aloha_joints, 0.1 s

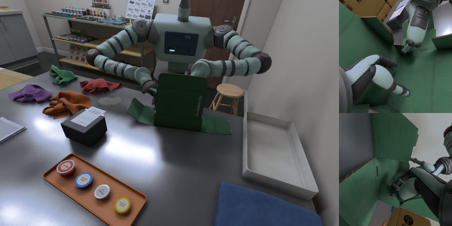R joints 54 58 -62 124 31 -45 1, 503 -81 42, 78 1 -62, -1 100 0, 0, tips 10 31 104, 17 42 105, 3 41 104. L joints 81 47 -71 111 76 -70 64, 495 21 63, -4 2 -100, -74 67 4, 68, tips 13 0 106, 18 -81 107, 3 -79 107. Torso joints 192. Base. Camera 1133 -24 509, -80 -1 -59, -6 100 7
[1.406, 0.825, -1.246, 1.929, 1.322, -1.225, 1.119, 0.85, 0.013, 0.000, 0.106, 0.018, -0.081, 0.107, 0.003, -0.079, 0.107, 0.942, 1.009, -1.090, 2.159, 0.532, -0.786, 0.010, 0.00, 0.010, 0.031, 0.104, 0.017, 0.042, 0.105, 0.003, 0.041, 0.104, 0.192, 0.000, 0.000, 0.000]

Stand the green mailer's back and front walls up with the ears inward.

[1.519, 0.802, -1.259, 1.946, 1.462, -1.386, 1.339, 1.00, 0.013, 0.010, 0.103, 0.018, -0.089, 0.104, 0.003, -0.089, 0.105, 0.942, 1.002, -1.100, 2.138, 0.536, -0.777, 0.003, 0.00, 0.015, 0.048, 0.097, 0.016, 0.029, 0.099, 0.004, 0.036, 0.102, 0.191, 0.000, 0.000, 0.000]
